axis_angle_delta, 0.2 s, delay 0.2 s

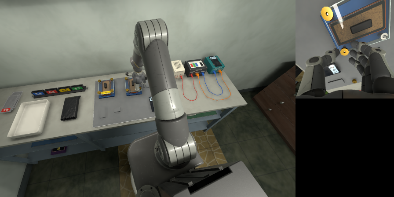R 626 -39 72, 1 0 -100, 80 -60 1, 30, tips 0 -28 176, 30 26 178, 0 26 178, -30 25 178. Camera 5 131 894, 50 -20 -84, -36 -93 0

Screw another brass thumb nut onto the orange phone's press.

position: -0.1 0.0 -0.1; rotation: 0.00 0.01 1.00 47.4; gripper: 2.4; thumb: 0.0 0.4 0.0; index: 0.0 -0.3 0.0; middle: 0.0 -0.4 0.0; ring: 0.0 -0.3 0.0
